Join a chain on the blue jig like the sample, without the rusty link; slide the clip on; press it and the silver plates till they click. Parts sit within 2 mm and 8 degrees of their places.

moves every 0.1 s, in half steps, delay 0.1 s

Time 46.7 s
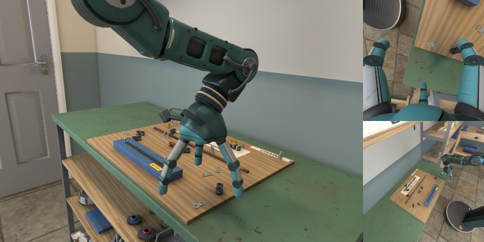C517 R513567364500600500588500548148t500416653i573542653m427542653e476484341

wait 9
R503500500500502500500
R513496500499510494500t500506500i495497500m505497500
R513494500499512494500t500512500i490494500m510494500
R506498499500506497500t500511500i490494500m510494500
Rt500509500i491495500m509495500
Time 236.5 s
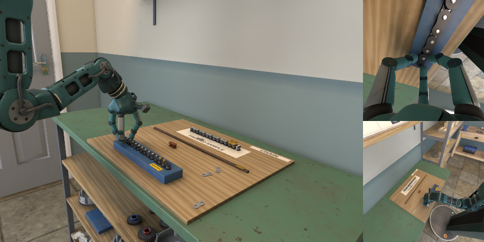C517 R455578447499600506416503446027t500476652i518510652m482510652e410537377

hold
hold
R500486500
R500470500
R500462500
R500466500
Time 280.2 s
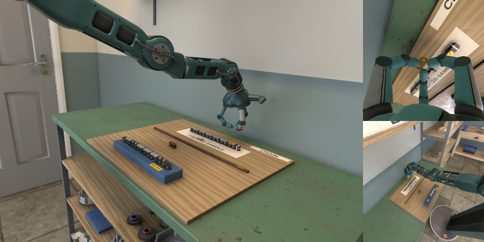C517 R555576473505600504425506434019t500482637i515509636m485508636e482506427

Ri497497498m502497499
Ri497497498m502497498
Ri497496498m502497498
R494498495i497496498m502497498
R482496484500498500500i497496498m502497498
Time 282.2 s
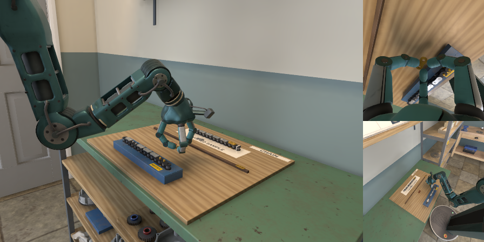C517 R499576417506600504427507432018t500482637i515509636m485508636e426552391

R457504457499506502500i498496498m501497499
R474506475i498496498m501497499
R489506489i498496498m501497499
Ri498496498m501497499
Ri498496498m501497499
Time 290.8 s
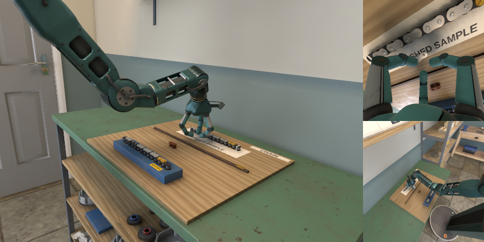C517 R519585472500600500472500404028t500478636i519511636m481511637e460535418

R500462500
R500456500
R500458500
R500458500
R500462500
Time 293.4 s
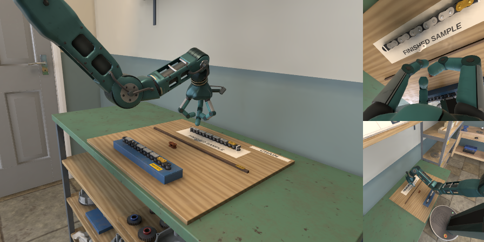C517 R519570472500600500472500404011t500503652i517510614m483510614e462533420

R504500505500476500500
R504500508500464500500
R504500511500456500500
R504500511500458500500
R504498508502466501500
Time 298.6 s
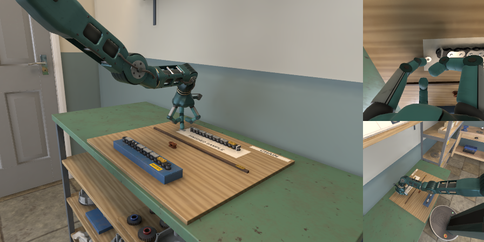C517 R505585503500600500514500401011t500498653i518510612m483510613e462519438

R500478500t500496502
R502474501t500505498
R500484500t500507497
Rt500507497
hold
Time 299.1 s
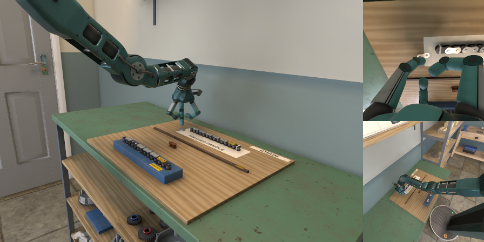C517 R505581503500600500514500401012t500498654i518510612m483510613e462520438

hold
hold
R500480500
R500460500
R500452500
R500456500
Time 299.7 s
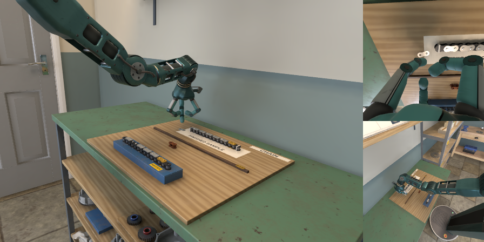C517 R505577504500600500514500401010t500500653i518510612m483510613e462521438

R500474500
R500492500
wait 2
Ri500500501
Rt500488504i503502512m497502511
Rt500465508i517510532m482510531
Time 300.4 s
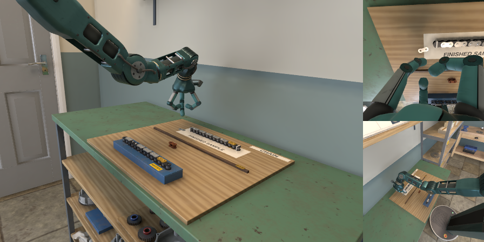C517 R505571504500600500514500401010t500500653i518510612m483510613e462520438

Rt500435505i541523539m459524539
Rt500430496i549528527m450529528
Ri536521510m464521511
hold
Rt500492497i508505499m493504499
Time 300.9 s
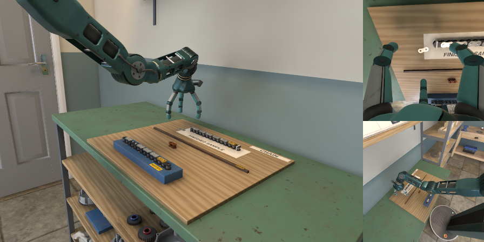C517 R505571504500600500514500401134t500424656i565537654m434538654e462520438

Ri505503499m496503499
Rt500504499i498499499m501500499
R500498500500496500500t500507499
R500498500500492500500
R500498500500490500500t500504500i496498500m503498500
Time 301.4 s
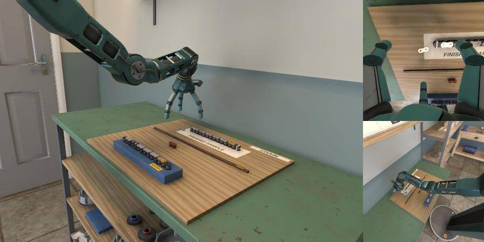C517 R505570504500600500515500401142t500421653i568540653m430540653e462520438

R500498497500490500500t500502500i495497500m504498500
R500498497500488500500t500502500
R500498500500488500500t500502500i496497500m503498500
R500496500500486500500t500502500i495497500m503498500
R500496500500484500500t500503500m503498500
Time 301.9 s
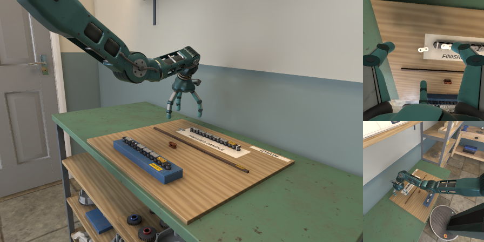C517 R505570503500600500527500404130t500426653i562536652m436537653e464518439

R500496500500482500500t500503500i495497500m503498500
R498496499500482500500t500503500i495497500m503498500
R498496499500482500500t500503500i495497500m503498500
R500494500500482500500t500503500i495497500m503498500
R500496500500482500500t500503500i495497500m503498500
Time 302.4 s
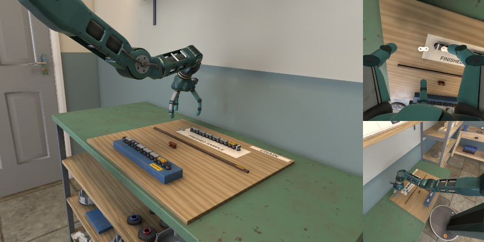C517 R504569503500600500541500409119t500430653i555532652m440535653e465515440

R498496499499484502500t500503500i495497500m503498500
R500496500500484500500t500504500i495497500m503498500
R500496500500484500500t500504500i495497500m504498500
R498496499500486500500t500504500i495497500
R500496500500488500500t500504500i495497500m504498500
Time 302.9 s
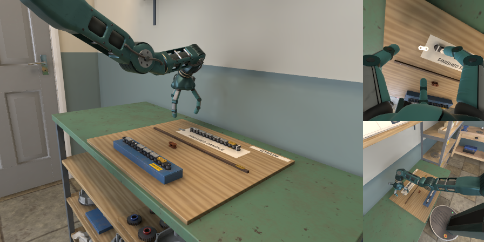C517 R504568503500600500555500417106t500436653i548528652m444532653e468511441

R500498500500488500500t500504500i495497500m504498500
R500498500500488500500t500504500i496497500m504498500
R500498500500490500500t500504500i496497500m504498500
R500496500500492500500t500504500i496498500m504498500
R498498499499492502500t500504500i496498499m504498500
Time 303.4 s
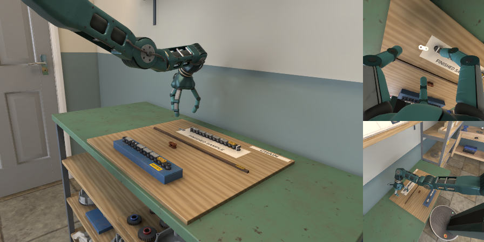C517 R504567503500600500564500423093t500442653i542524652m449529653e469508443

R498498499500492500500t500504500i496498497m504498500
Rt500504500i496497495m504498500
R500500500500498500500t500505500i495497493m504498500
Rt500505500i496498493m504498500
Rt500505500i496498493m504498500
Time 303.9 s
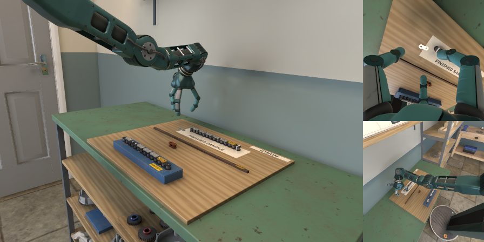C517 R504567503500600500568500427080t500448653i535520647m455526653e470506443

Rt500505500i496498493m504498500
R500502500t500505500i496498494m504497500
R500510500t500505498i496498496m504497499e500510500
R500526500t500505495i496498498m504497497e500528500
R500542500t500505493i496498499m504497495e500538500
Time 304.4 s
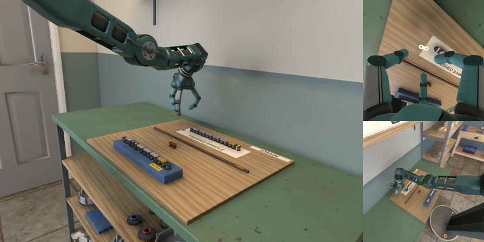C517 R504568503500600500568500427065t500456652i528516637m460523653e470507443

R500550500t500505493i496498499m505497493e502538501
R502544501t500504494i495497500m504498494e502536501
R500540500t500504494m504498493e500540500
R500530500t500503495i496498500m504498493e500542500
R500514500t500503496i495497500m504498494e500530500
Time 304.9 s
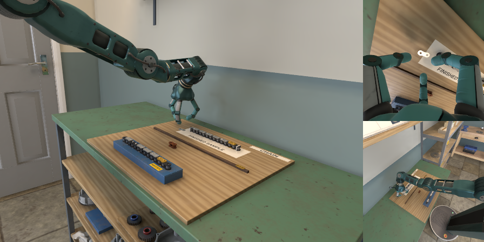C517 R504580503500600500568500427050t500464642i522513637m468519644e470517443

R500502500t500503496m504498495e500510500
Rt500504497i496497500m504498497
Rt500504499i495497500m504498499
Rt500504500m504498500
Ri495497500m505497500
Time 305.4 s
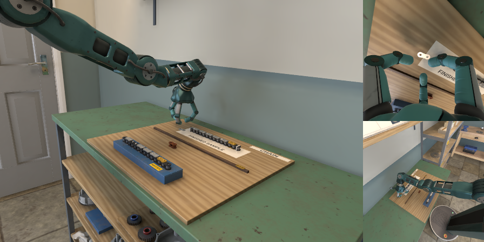C517 R504581503500600500568500427037t500469636i516509637m474515637e470521443

Rt500505500i495497500m505497500
Rt500506500i495497500m505497500
Rt500506500i495497500m505497500
Rt500505500i495497500m505497500
Rt500505500i495497500m505497500
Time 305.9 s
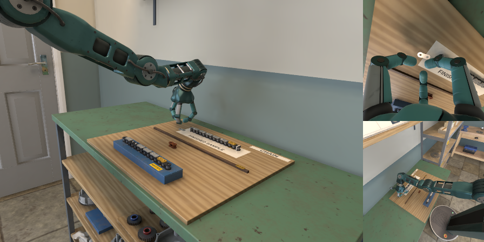C517 R504582503500600500568500427021t500476637i509505637m481511637e470521443

Rt500505500m505497500
Rt500505500m505497500
Rt500505499i498499499m505497499
Rt500505499m505497499
Rt500505500m505497500
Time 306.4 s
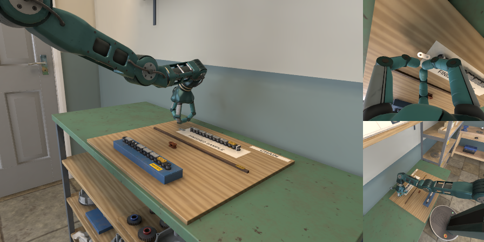C517 R504582503500600500568500427006t500485637i504502637m489507637e470521443

Rt500505500
Rt500505500m505497500
Rt500505500m505497499
Rt500505500
Rt500501499m503499498
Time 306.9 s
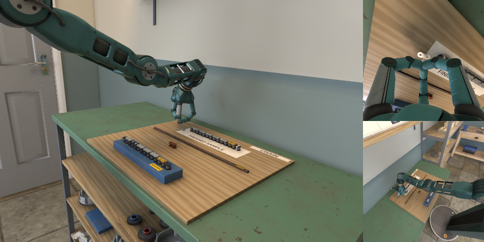C517 R504582503500600500568500427000t500490637i505503637m492505638e470521443

R500506500t500503497i495497497m505497496
R498522499t500503497i495497497
R500534497500502500500
R500532497
R500524500i496498497
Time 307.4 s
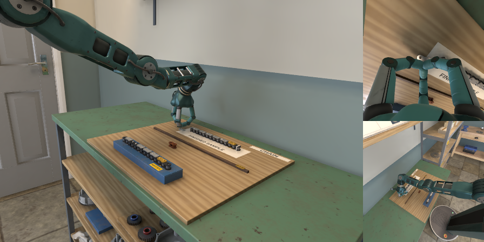C517 R504587503500600500568500426000t500491637i505503638m493504638e470521443

R502518501
R500512500t500503498
hold
R500504500m504498497
Ri497498497
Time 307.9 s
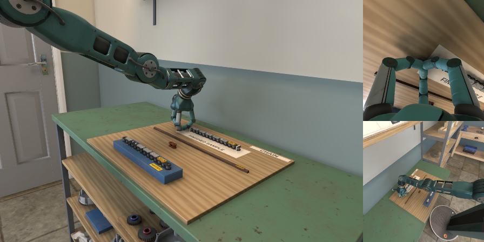C517 R504590503500600500568500426000t500491637i505503637m493504638e470519444

Ri496497496m505497496
R496504502t500510492i487492488m514492488
R490504507t500516487i480488479m521488479
R481504511t500518485i477487476m523486476
R479502514
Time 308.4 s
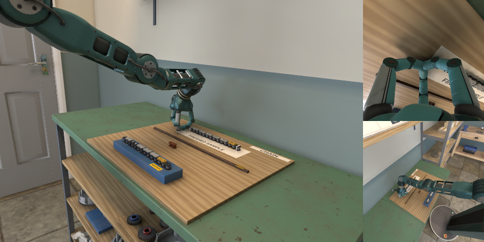C517 R503590504500600500567500426000t500493636i505503636m494504636e470520444

R481502511
R488502506
R496500502
R500490500m523487476
R500480500t500515487i478487478m522487478
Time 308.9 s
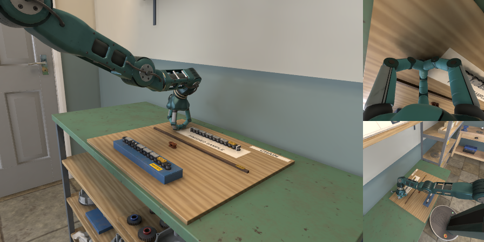C517 R500590506500600500568500426000t500493636i505503636m494504636e467522445

R498474499t500507493i487493487m513493487
R498478499500498500500t500493499i504502497m497502497
R500488500t500485502i514508500m487507500
Rt500485503
Rt500490501
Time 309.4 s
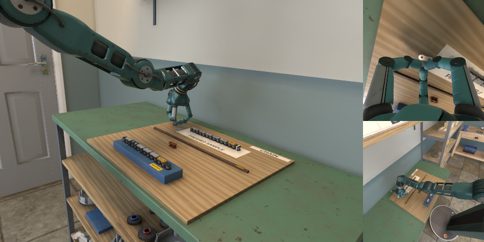C517 R500585506500600500568500427018t500481637i514508635m485508635e467523444

hold
R500498500t500499499
R500490500500502500500
R503464502500508500500
R506454502500516500500
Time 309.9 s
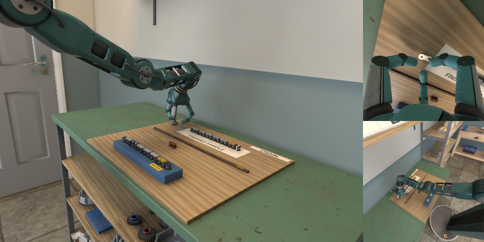C517 R500583506500600500567500426028t500477636i519511636m481511636e467524444

R509480505500524500500
R509514505499528502500
R508528503500518500500
R504524501500506500500
R500512500
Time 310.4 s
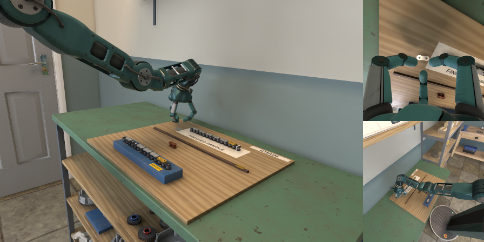C517 R502582507500600500553500415028t500477636i519511636m481511636e466525443

hold
hold
hold
R500514500
R499528502
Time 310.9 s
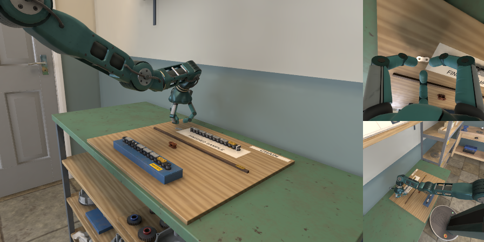C517 R502583507500600500552500415028t500477636i519511636m481511636e466525443

R499530502
R500526500
R500520500
R500514500
hold
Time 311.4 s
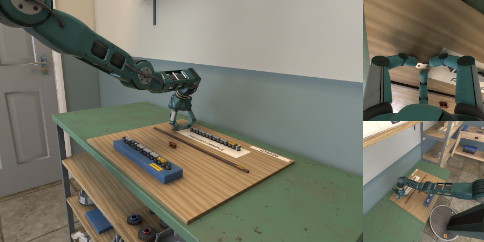C517 R502590507500600500552500415028t500477636i519511636m481511636e467524444

hold
Rt500503500i498499500m502499500
Rt500505500i496498500m504498500
hold
Rt500504501i496498501m504498501
Rt500503501i496498501m504498501
